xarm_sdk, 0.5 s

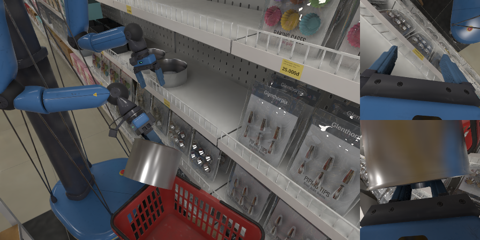R 453 -209 862, 65 -31 -69, -42 61 -67, 40. L 338 140 910, 28 -10 -95, -93 23 -30, 94. Camera 629 -747 1390, -15 79 -59, 98 17 -3
right.set_servo_cartesian([452.5, -208.5, 862.2, -135.9, 15.6, -131.0])
right.set_gripper_position(364)
left.set_servo_cartesian([338.3, 139.8, 909.8, -162.5, -1.5, -104.6])
left.set_gripper_position(850)

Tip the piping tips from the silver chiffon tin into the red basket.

right.set_servo_cartesian([451.6, -219.5, 852.3, -134.6, 12.5, -130.6])
right.set_gripper_position(275)
left.set_servo_cartesian([338.3, 140.0, 909.7, -162.5, -1.5, -104.6])
